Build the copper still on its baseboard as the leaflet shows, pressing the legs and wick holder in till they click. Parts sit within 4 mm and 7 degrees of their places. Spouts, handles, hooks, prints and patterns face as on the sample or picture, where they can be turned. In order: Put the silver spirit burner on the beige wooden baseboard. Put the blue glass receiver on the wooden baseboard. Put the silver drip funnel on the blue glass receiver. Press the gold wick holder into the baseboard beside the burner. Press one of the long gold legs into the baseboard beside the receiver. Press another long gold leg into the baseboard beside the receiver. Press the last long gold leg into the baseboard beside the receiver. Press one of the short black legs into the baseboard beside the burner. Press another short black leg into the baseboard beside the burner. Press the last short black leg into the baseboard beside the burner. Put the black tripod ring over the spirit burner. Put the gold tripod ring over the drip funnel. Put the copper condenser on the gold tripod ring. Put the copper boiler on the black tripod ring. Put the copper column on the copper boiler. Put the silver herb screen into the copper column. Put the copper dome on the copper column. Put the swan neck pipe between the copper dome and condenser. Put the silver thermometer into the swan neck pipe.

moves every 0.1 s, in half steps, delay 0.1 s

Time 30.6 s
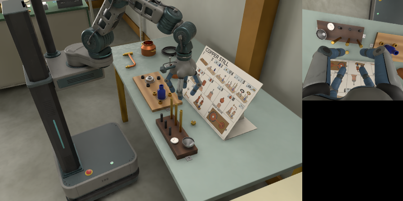C536 R527651465499600500538500593065t500458658i542500658m500542658r457500658e470560500

R505484392500530498500
R503492392500530500500
R501510395498532500500
R501530403498532499500
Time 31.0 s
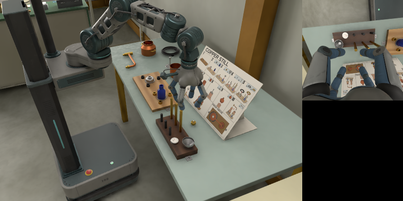C536 R528650445499600501556500583065t500458658i542500658m500542658r457500658e473572487

R504562431498530499500
R505588460500530498500
R506596484500528498500
R504590493498526499500
